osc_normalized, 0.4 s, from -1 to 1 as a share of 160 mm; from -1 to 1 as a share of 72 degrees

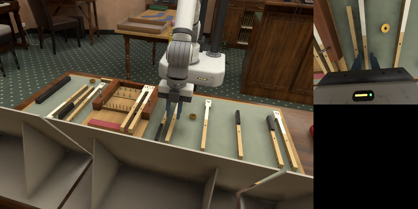R 592 41 68, 0 0 -100, -1 100 0, 25. Base. Camera 1230 125 529, -81 -19 -55, -25 97 4

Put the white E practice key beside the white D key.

[0.014, 0.005, -0.103, 0.000, 0.000, 0.000, 0.54, 0.000, 0.000, 0.000]
